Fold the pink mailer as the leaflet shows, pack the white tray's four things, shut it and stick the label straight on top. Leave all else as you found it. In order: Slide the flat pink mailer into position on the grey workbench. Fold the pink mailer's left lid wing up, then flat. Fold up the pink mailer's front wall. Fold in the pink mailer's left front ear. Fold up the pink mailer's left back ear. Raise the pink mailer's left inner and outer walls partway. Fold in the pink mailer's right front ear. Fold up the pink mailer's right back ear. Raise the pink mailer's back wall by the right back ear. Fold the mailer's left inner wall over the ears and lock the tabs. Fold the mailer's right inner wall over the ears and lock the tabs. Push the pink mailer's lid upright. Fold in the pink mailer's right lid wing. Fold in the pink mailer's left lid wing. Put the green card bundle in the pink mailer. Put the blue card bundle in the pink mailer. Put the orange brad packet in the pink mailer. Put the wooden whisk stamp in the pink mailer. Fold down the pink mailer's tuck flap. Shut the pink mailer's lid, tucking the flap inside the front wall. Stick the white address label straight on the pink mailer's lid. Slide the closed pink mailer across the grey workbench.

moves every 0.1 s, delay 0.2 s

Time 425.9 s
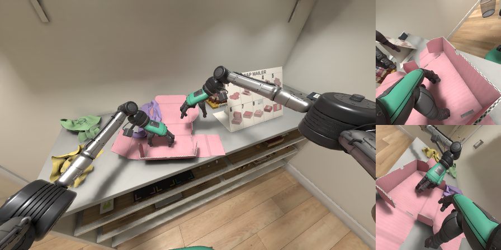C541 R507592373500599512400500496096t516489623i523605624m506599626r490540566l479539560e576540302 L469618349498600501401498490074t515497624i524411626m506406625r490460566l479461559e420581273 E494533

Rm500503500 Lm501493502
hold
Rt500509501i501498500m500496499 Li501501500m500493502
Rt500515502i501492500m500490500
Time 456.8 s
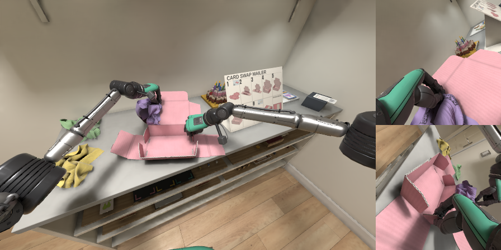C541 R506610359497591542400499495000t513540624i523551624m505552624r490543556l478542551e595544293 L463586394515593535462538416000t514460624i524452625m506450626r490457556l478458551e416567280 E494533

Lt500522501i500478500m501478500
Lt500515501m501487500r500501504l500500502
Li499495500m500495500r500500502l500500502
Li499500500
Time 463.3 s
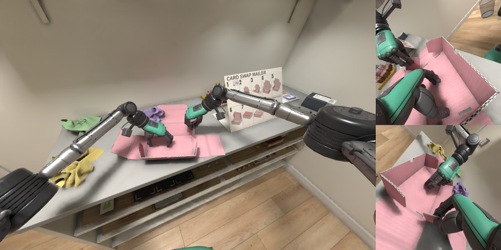C541 R506607368499599516400499496000t513539624i522550624m506552626r490543556l478542551e581546300 L468618349497600500400497490068t515495625i524413625m506411625r490460566l479461559e412573275 E494533

Rt500499500i500502501m499502500
Rt501499499i500503500m500502499
Rt501496499i500506500m500506499r500500501l500500501 Li498490499
Rt501490500i501511500m500511500r500499504l501498503 L500517500i498490499
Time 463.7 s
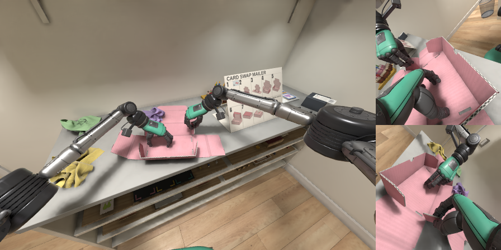C541 R506606369499599517400500496003t513536624i522553625m506555626r490543556l478542551e581546300 L468618349497600500400497490068t515495625i524413626m506411625r490460566l479461559e412573275 E494533

Rt501486501i501516501m500515500r500497505l501497504 Li498489499
Rt501489501i501514501m500512500r500498506l500499503 Lm501497502
Rr500500504l500500502 Li497489499
Rr500500504l500500502 Lm501498502
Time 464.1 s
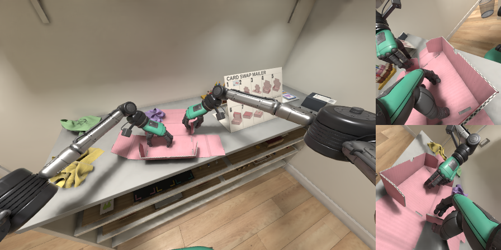C541 R506606369499599517400500496031t514524624i523569625m506570625r490540561l478540555e581546300 L468618349497600501400498490068t515495625i524413625m506411625r490460566l479461559e412573275 E494533

Rr500500502
Rr500500502l500500502
Rr500500502 Li500497500
Rl500500502 Li500498500
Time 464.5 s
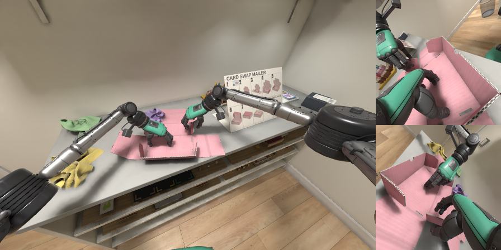C541 R506607369499599517400500496036t514521624i524572626m506572625r490540565l478540558e581546300 L468619350497600501401498490070t515495625i522406625m507413625r490460566l479461559e412573274 E494533

Li501499500m499495503
Rl501500501 Li501500500
Rl501499501 Li502501500
Rt501498500i500502500m500502500 L498515499i502502500
Rt501493500i500507500m500507500 L497506499i502503500m499493503
Rt500487500i500512500m500513500 L497495499i502504500
Rt500484500i500516500m500516500 L498481500m499493502
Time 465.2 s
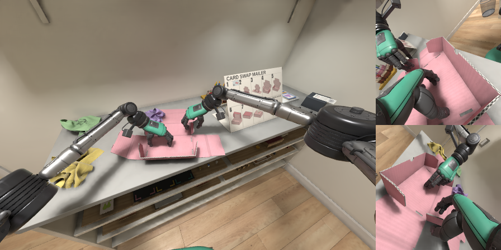C541 R506607368499599517400500496041t515519625i524575626m506575625r490540566l479539560e581546300 L468618349497600501401497490069t515495625i523408625m506413625r490460566l479461559e412573274 E494533

R500499501 L500469500i500502500
R500488499 L500462499m500503498
R500476498 L498463498m501505498
R497471497 L487467498500499498500
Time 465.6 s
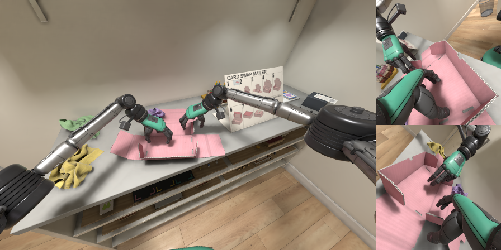C541 R506605368499599516400500496072t515504625i524591626m506591625r490540566l479539560e581545299 L467607348494600500401494490071t515495625i524411625m505408627r490460566l479461559e410569275 E494533

R493476494499500499500 L474473496500498494500
R483495485496501499500e497492502 L459479494501496491500e471496481
R473517476493502498500 L450482492502495489500
R469530473491503497500 L446486492502495488500
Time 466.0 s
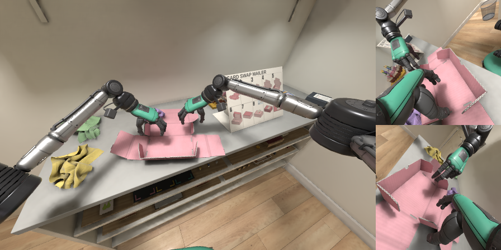C541 R503597365500599514400500496073t515503624i524591626m506591625r490540566l479539560e582541299 L458596347500600501401500487069t515495625i524412625m506411626r490460566l479461559e403566272 E494533

R471532476490504497500 L447489492501495489500
R479528483492503497500 L452501494501495491500
R488524490495502498500 L457514497501495493500
R495520495 L463525499500496496500
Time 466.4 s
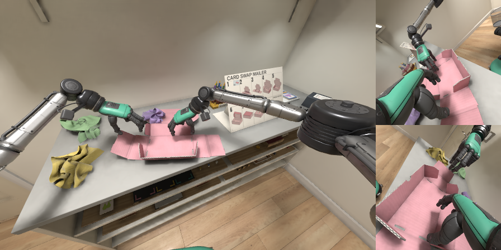C541 R492609355505600502400505501073t515503624i524591626m506591625r490540566l479539560e575545302 L437591344516599504403516480069t515495625i524412625m506411626r490460566l479461559e393566261 E494533

R499519498e496507500 L468529500500497497500
R500517500e497506500 L474526500500497498500
R500517500e496507500 L480521500500497499500
R500518500e496509500 L489512500
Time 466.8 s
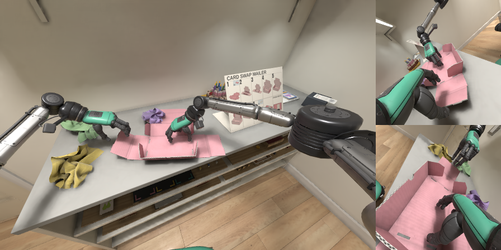C541 R491617354505600500400505501073t515503624i524591626m506591625r490540566l479539560e573548302 L423602344521598506406522475069t515495625i524412625m506411626r490460566l479461559e391568256 E494533

R501517500e496508499 L496504500
R502518500e496508500 L500501501500500500500
R502518500
hold
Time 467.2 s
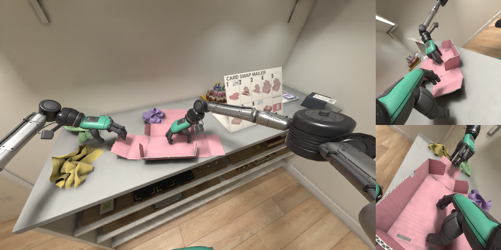C541 R490619355502600500400502502072t515503624i524590625m506590625r490540566l479539560e572550302 L420605344521597507406522473069t515495625i524412625m506411626r490460566l479461559e390569257 E494533

Ri499502500m500502501
L499501502
Ri499503500m500503501
hold
Rm500504501 L498501503
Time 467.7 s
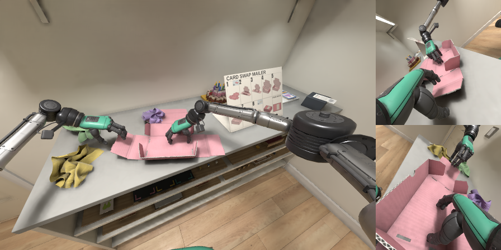C541 R490619355500600500400500501071t515503624i524589625m506589625r490540566l479539560e572550302 L420605344521597507406522473069t515495625i524412625m506411626r490460566l479461559e390569256 E494533

hold
Ri498504500m500504502
Rm500505502
hold
Ri498505500 Lm500501500
Rm500506502 Lt500503500i498495501m499510498
Lt500509500i495489501m498530484
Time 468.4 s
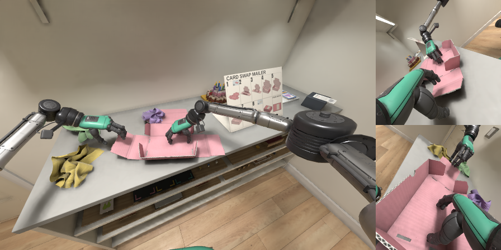C541 R490619355500600501400500501072t515503625i524589625m506589625r490540566l479539560e572550302 L420605344521597507406522473068t515495625i524412625m506411626r490460566l479461559e390569257 E494533

Lt500514499i493487499m499538465
Ri498505500 Lt500513498i494489497m501531456
Rm500506502 Li496494498m501514468
Lt500504499m501504485
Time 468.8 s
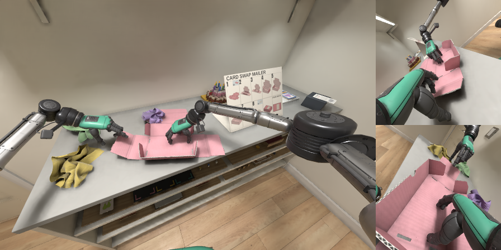C541 R490619355500600501400500501072t515503625i524590625m506590625r490540566l479539560e572550302 L420605344521597507406522473068t515508624i517397625m505453590r490460566l479461559e390569257 E494533

Ri497506500m500507502 Lm500501495
Lm500500498
Lt500496501i500501500
Rm501507502 Lt500488502i500506502
Lt500485501i500511502
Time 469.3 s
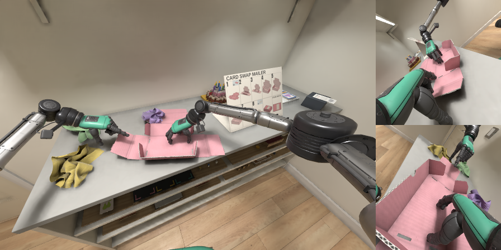C541 R490619355500600501400500501073t515503625i523591626m506590625r490540566l479539560e572550302 L420604344521597507406522473072t515512623i515394624m506457574r490460566l479461559e390569257 E494533

Lt500486496i500515498
Ri499504499 Lt500489491i500512496
Lt501488484i500509490
Rm500508502 Lt501492488i501510485
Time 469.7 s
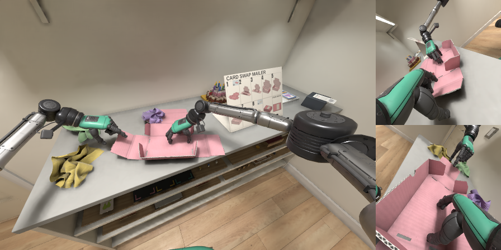C541 R490619355500600501400500501073t515503625i523592626m507590625r490540566l479539560e572550302 L420604344521597507406522473046t515494622i515410624m506456574r490460566l479461559e390569257 E494533

Ri500501500 Lt500496492i500504493
Ri501500500m499509503 Lt500499497i501503493
Ri501499500m499510503 Lt499499498i500502496
Ri501498500 Lt500500499
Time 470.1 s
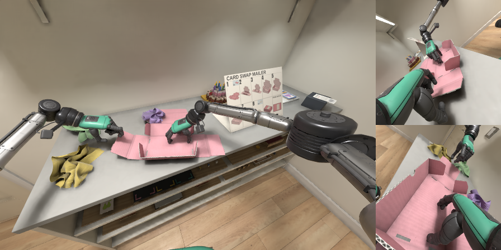C541 R490619355501600501400501502074t515502624i522594625m507589625r490540566l479539560e573550302 L420604344521597507406522473032t516485608i516420612m506456574r490460566l479461559e390569257 E494533

Rm498510503
Ri501497501m498511503
Ri501497501
Ri501496501m498512503
hold
Ri502495500m497513502
L501510503500500499500
Ri501495500m497514502 L502520504
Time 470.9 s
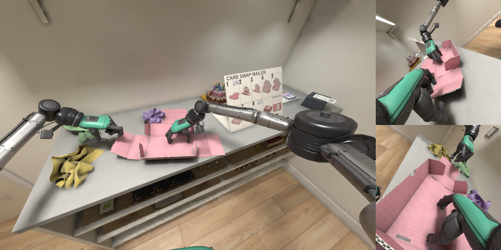C541 R490619355500600501400500502073t515503624i523593625m507589625r490540566l479539560e573550302 L420605344521597507406522473030t516484607i516422607m506456574r490460566l479461559e390569257 E494533

Ri501495500 L505526505500501498500
Rm497515502 L509524505500502498500
Ri500496501 L516514506500502497500
L520500506501502497500
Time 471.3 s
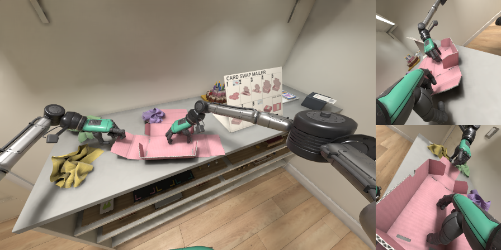C541 R490619355500600501400500502072t515503624i525591625m506589625r490540566l479539560e573550302 L422612345524597507407524474030t516484607i516422607m506456574r490460566l479461559e393572258 E494533

Rm497516502 L521488506501502497500e501498503
L519483505501501497500
Ri499496500 L517480504500500497500
Rm498516502 L517479503500500497500
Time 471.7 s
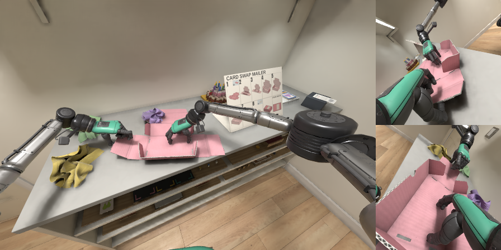C541 R490619355500600501400500501072t515503624i525591626m506590625r490540566l479539560e572550302 L430610347527596507407528477030t516484607i516422607m506456574r490460566l479461559e394572259 E494533

L518480504501500496500
Ri499497500 L521484504501500495500
Rm498517501 L523487504501500495500
L524488504501500495500
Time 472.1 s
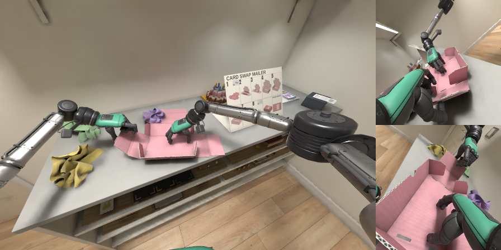C541 R490619355500600501400500501072t515503624i524590625m506589625r490540566l479539560e573550302 L438601347532594509408533478030t516484607i516422607m506456574r490460566l479461559e395572260 E494533

L524490504500500495500
Ri499498500m498518501 L525492505500500495500
L526496505501500495500
L527499505501500495500
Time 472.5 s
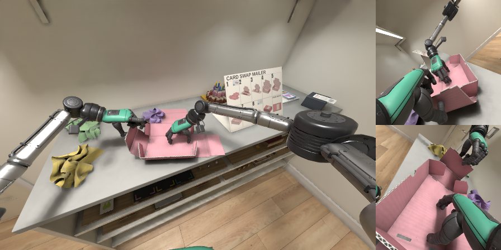C541 R490619355500600501400500501072t515503624i524590625m506590625r490540566l479539560e573550302 L449595348538592510411539478030t516484607i516422607m506456574r490460566l479461559e397574261 E494533

R501517500i499498501 L526502504501500496500
L525502504501500496500t500499500
L509502503
Ri500498500 L488502502499500499500
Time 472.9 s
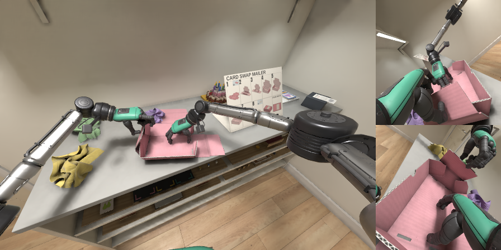C541 R490619355500600501400500501072t515503624i524590625m506590625r490540566l479539560e573550302 L460594349543589512413545479030t516484607i516422607m506456574r490460566l479461559e401577262 E494533

Rm499517501 L471502501499500501500e489493496
Rm499516501 L465502501e488491495
Ri499499500 L465504501499500502500t500501500
L466507501499500502500
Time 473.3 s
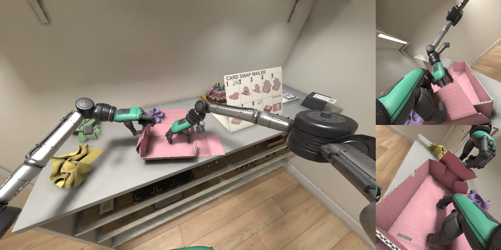C541 R490619355500600501400500501073t515503624i524590625m506592625r490540566l479539560e573550302 L455594348544589511413545479029t516483607i516422607m506456574r490460566l479461559e398575261 E494533

L467512501499500502500
L468517501499500502500
Rm499515501 L471519501499500502500
L475516501499500502500
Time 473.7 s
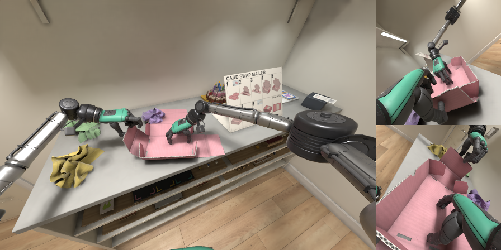C541 R490619355500600501400500502073t515503624i524590625m506592625r490540566l479539560e573550302 L441597347542590511412543479030t516484607i516422607m506456574r490460566l479461559e395574259 E494533

L481504501
L487489502
L490477502499501503500
L492472502498503506500
